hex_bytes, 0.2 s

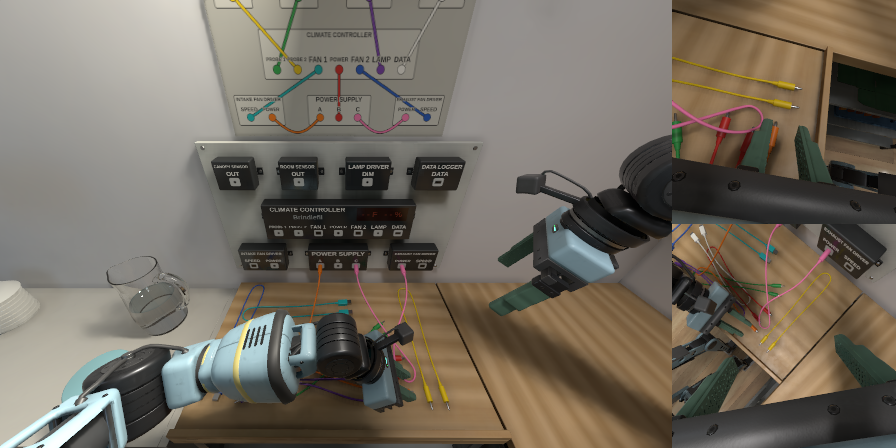R 271 274 249, -29 93 22, 59 -1 81, 110. L 139 514 193, 65 76 1, 1 1 -100, 27. Base. Head 0 34. Camera 579, 0 55 83, 100 0 0

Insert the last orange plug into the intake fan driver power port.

8008008008008008000007EC7CB826800800800C16800800800800800
